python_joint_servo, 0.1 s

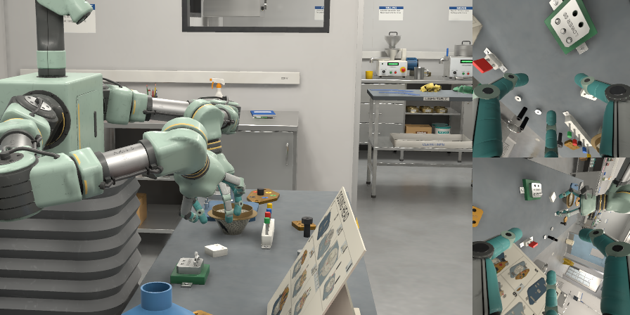R joints 60 75 -53 112 -68 76 127, 415 -238 267, 7 84 -53, 48 44 76, 96, tips 0 -58 147, 48 28 147, -48 28 147. L joints 80 29 -83 129 110 -115 129, 408 70 137, 21 -9 -97, -97 11 -22, 80, tips 0 49 146, 41 -24 146, -42 -24 146. Torso joints 415. Base. Camera 598 -1618 600, -9 98 -19, 100 9 0
right.servo_j([1.051, 1.313, -0.924, 1.953, -1.194, 1.327, 2.209])
right.gripper.move(0.096)
right.move_thumb(0.000, -0.058, 0.147)
right.move_index(0.048, 0.028, 0.147)
right.move_middle(-0.048, 0.028, 0.147)
left.servo_j([1.398, 0.511, -1.446, 2.256, 1.919, -2.009, 2.253])
left.gripper.move(0.080)
left.move_thumb(0.000, 0.049, 0.146)
left.move_index(0.041, -0.024, 0.146)
left.move_middle(-0.042, -0.024, 0.146)
torso.move(0.415)
base.move(0.000, 0.000, 0.000)

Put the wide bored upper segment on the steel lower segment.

right.servo_j([1.116, 1.275, -0.981, 2.002, -1.433, 1.441, 2.049])
right.gripper.move(0.079)
right.move_thumb(0.000, -0.054, 0.147)
right.move_index(0.036, 0.021, 0.146)
right.move_middle(-0.036, 0.021, 0.146)
left.servo_j([1.389, 0.622, -1.370, 2.212, 1.914, -2.038, 2.010])
